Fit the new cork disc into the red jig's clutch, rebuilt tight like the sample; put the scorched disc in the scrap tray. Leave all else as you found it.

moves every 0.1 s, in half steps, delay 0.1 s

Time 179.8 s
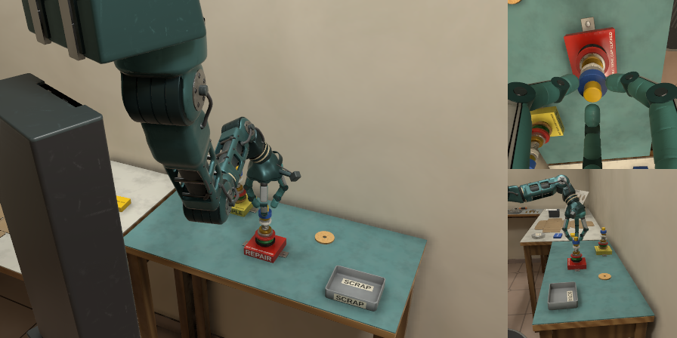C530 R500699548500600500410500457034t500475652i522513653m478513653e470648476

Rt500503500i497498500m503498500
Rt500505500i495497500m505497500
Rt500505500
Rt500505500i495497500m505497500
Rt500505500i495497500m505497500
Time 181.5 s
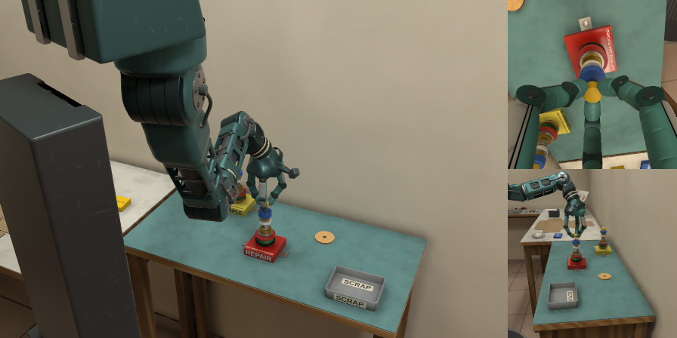C530 R500696548499600500406500465013t500486651i513507652m488507652e470647477

R491484492500512500500
R478492482499512501500
R461512469499512501500
R449536458500512500500
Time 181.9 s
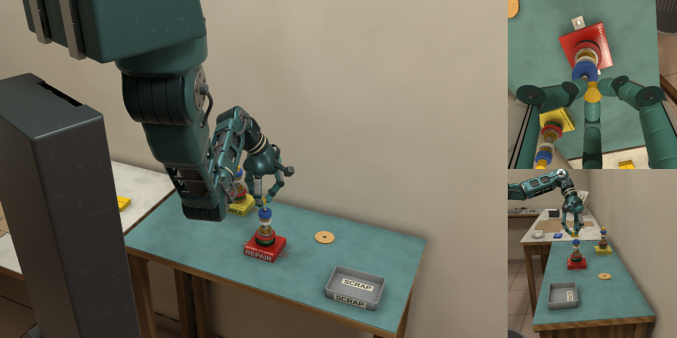C530 R496694545499600500403499475013t500486651i513507652m488507652e468648476

R443556450499512499500
R441568448500514500500
R442580451500514500500
R444588454499512501500
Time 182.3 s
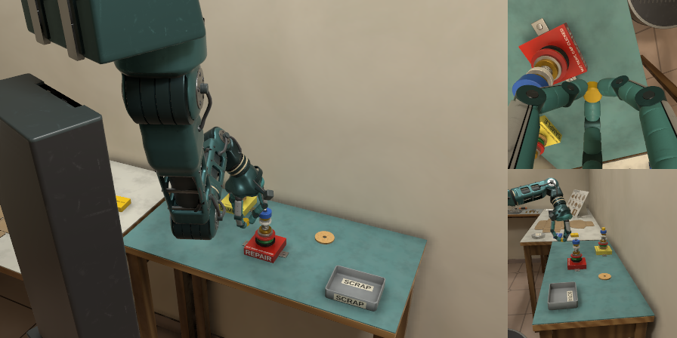C530 R485705536500600500401500483013t500486651i513507652m488507652e464652468

R456592462500512500500
R471592473500514500500
R485584486500514500500
R496568496500512500500
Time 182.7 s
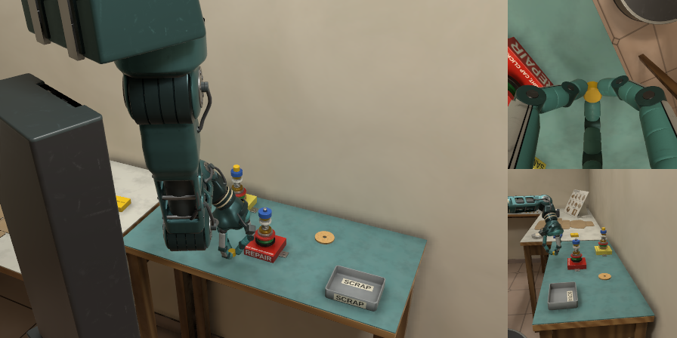C530 R477726528500600500400500494013t500486651i513507652m488507652e461653463

R499546501501508501500
R500526500
R500510500500502500500
hold
